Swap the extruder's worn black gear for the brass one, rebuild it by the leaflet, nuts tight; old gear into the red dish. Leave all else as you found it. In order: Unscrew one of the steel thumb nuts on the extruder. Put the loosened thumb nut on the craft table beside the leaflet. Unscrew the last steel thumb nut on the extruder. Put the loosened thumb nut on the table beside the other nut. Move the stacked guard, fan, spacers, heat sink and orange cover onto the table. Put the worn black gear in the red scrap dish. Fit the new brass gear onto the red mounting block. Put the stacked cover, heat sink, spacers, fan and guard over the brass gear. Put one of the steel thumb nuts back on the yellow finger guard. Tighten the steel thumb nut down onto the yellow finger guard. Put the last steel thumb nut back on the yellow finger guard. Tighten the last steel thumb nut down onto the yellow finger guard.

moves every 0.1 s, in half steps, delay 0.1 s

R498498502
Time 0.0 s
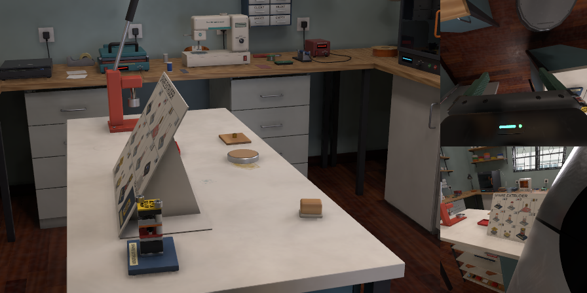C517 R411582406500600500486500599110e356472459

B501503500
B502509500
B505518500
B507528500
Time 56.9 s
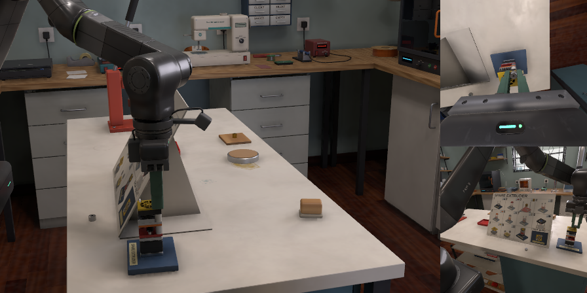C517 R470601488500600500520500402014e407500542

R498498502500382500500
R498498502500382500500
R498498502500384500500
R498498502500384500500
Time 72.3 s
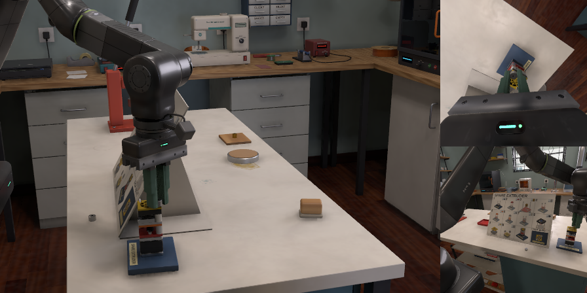C517 R470601488500600500432500426015e407500542

R498498502500508500500
R498498502500550500500
R498498502500594500500
R498496502500612500500
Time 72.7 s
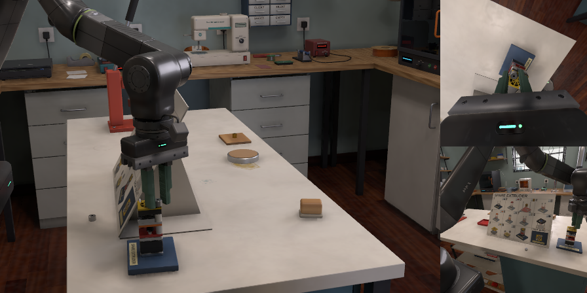C517 R470601488500600500416500446021e407500542

R498498502500616500500
R498498502500618500500
R498498502500618500500
R498498502500616500500
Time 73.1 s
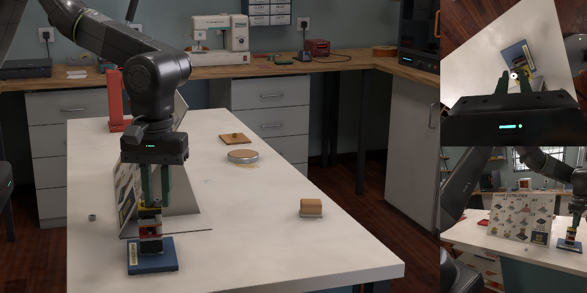C517 R470601488500600500405500531021e407500542

R498498502500616500500
R498498502500618500500
R498498502500618500500
R498498502500616500500
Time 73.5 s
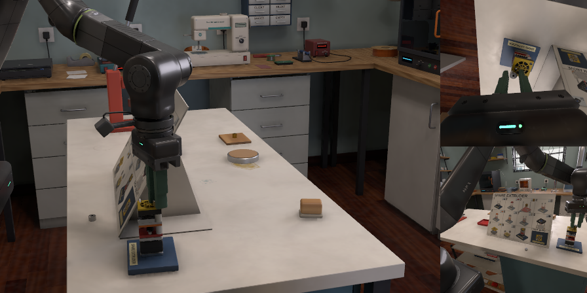C517 R470601488500600500464500593021e407500542

R498498502500616500500
R498498502500616500500
R498498500500618500500
R498498500500618500500
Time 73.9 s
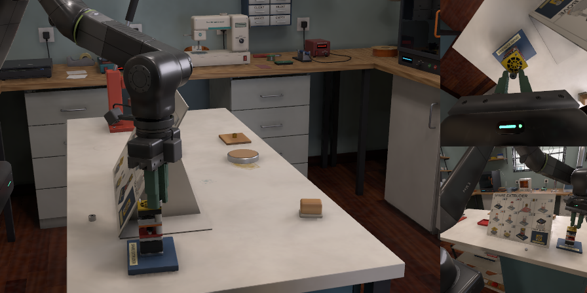C517 R470601489499600500550500587021e407500542

R498498502500616498500
R498496502500616498500
R498496502500618500500
R498498502500618500500
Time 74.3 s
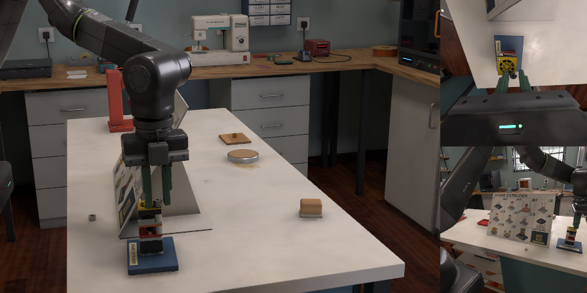C517 R470601488500600500599500515021e407500542

R498498502500616500500
R498498502500616500500
R498498502500618498500
R498498502500618498500
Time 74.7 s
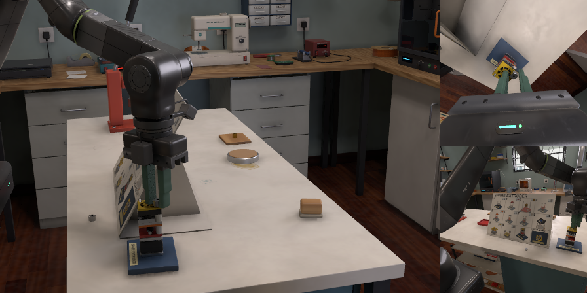C517 R470601488500600500574500433021e407500542

R496498500500616500500
R498498500500616500500
R498498502500610500489
R498498502500570500500
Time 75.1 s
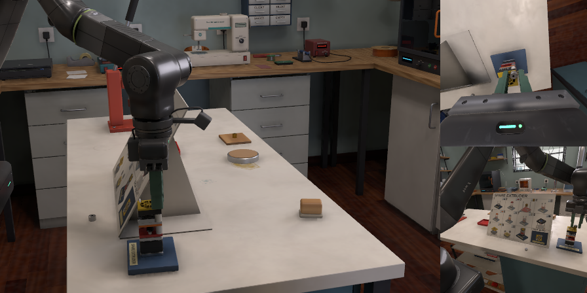C517 R470601488500600500494500400021e407500542

R498498502500528500500
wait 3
R498498502500500500495
hold
R498498502500500500504
hold
hold
R498498502500450500500
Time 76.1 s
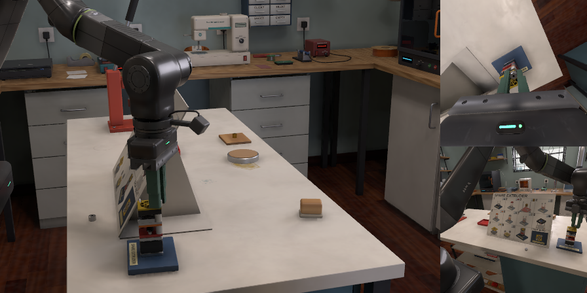C517 R470601488500600500473500404014e407500542

R498498502500402500500
R498498502500386500500
R498498502500384500500
R498498502500382500500
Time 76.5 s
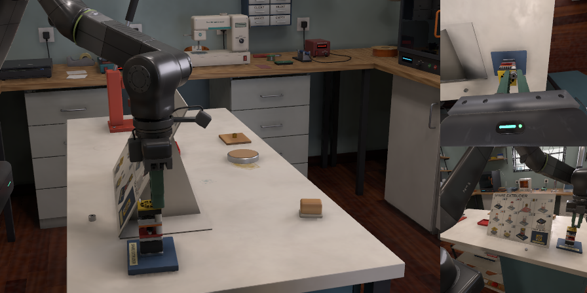C517 R470601488500600500530500405014e407500542

R498498502500382498500
R498498502500382498500
R498498502500384500500
R498498502498384500500
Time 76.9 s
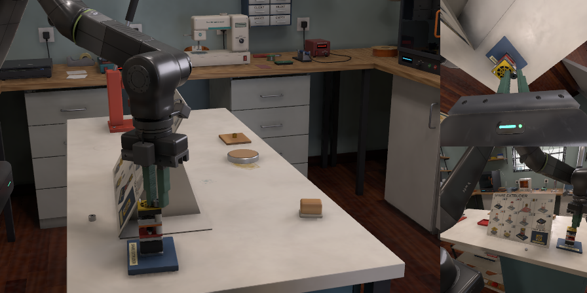C517 R470601488500600501593500464014e407500542

R498498502498382500500
R498498502500382500500
R498498502500384500500
R498498502500384500500
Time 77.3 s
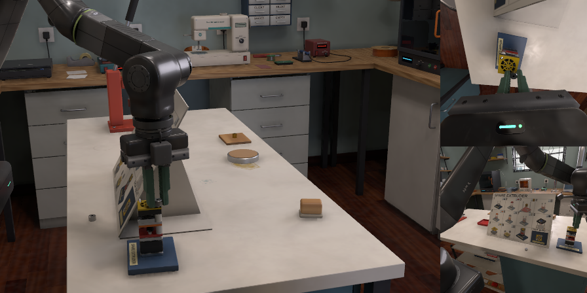C517 R470601488500600500586500550014e407500542

R498498502500382500500
R498498502500382500500
R498498502500384500500
R498498502500384500500
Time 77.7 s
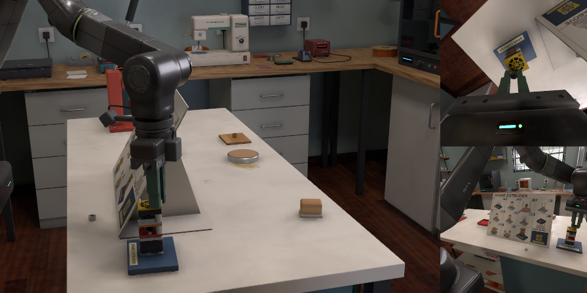C517 R470601488500600500515500599014e407500542

R498498502500382500500
R498498502500382500500
R498498502500384500500
R498498502500384500500
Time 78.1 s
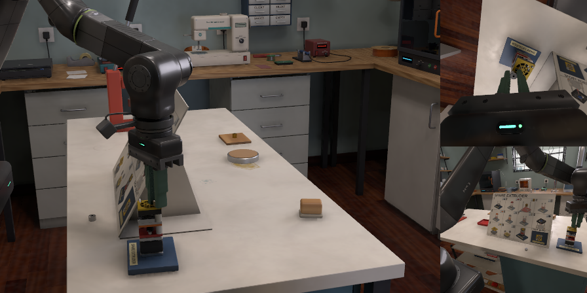C517 R470601488500600500432500574014e407500542

R498498502500382500500
R498498502500382500500
R498498504500384500500
R498498504500384500500
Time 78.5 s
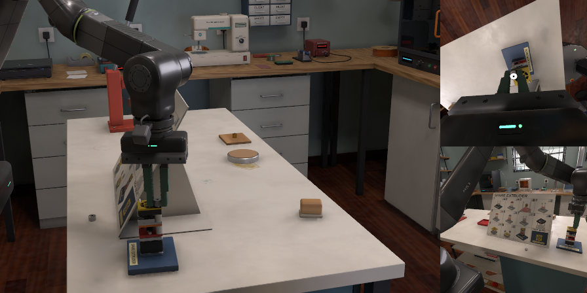C517 R470601488500600500400500494014e407500542

R498498504500390500510
R498498502500428500507
R498498502500472500500
R498498502500494500500
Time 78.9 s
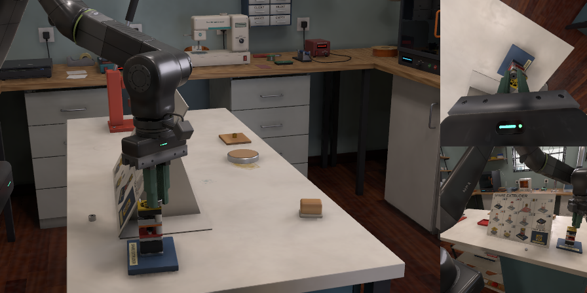C517 R470601488500600500431500428014e407500542

R498498502500508500500
R498498502500550500500
R498498502500592498500
R498498502500612498500
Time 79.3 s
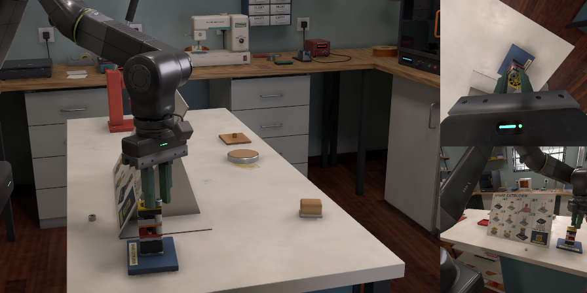C517 R470601488500600500422500438021e407500542

R496496502500616500500
R498498502500616500500
R498498502500616500500
R498498502500616500500
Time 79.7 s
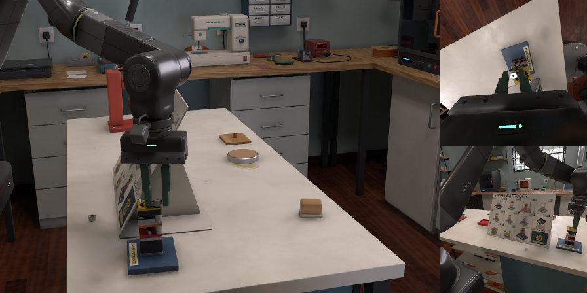C517 R470601488500600500402500519021e407500542

R498498500500618500500
R498498502500618500500
R498498502500616500500
R498498502500616500500
